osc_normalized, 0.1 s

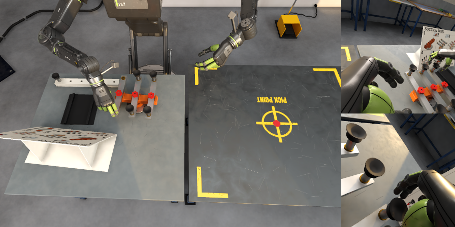R 571 -67 135, 6 -1 -100, 87 49 5, 56, tips 15 11 124, 23 82 126, 6 83 126, -10 41 65, -21 39 59. L 406 336 293, -13 -81 -57, -99 16 0, 44, tips 15 -17 124, 24 -76 125, 7 -76 125, -10 -40 66, -21 -39 60. Base. Camera 1013 252 965, -45 -4 -89, -4 100 -3

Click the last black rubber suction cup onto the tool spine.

[-0.001, -0.002, 0.057, 0.000, 0.000, 0.000, -0.18, 0.000, 0.000, 0.000, 0.000, 0.000, 0.000, 0.000, 0.000, 0.000, 0.000, 0.000, 0.000, 0.000, 0.000, 0.000, 0.000, 0.000, 0.000, 0.000, 0.000, 0.000, 0.08, 0.000, 0.000, 0.000, 0.000, 0.000, 0.000, 0.000, 0.000, 0.000, 0.000, 0.000, 0.000, 0.000, 0.000, 0.000, 0.000, 0.000, 0.000]
